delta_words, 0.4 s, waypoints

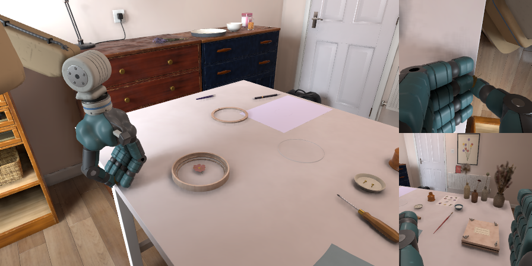R 319 126 -145, 63 7 77, 78 -3 -63, 156, tips 0 -96 181, 43 93 184, 14 93 184, -14 93 184, -43 93 184. L -223 401 542, 4 100 2, -73 4 -68, 0, tips 0 21 180, 43 1 175, 14 1 175, -14 1 175, -43 1 175. Camera 422, -2 47 88, 100 4 0

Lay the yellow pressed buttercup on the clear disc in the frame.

R right 0 L right 2 up 1 away 1 tipaway 0 open 1t500496499i500500500m500500500r500500500l500500500
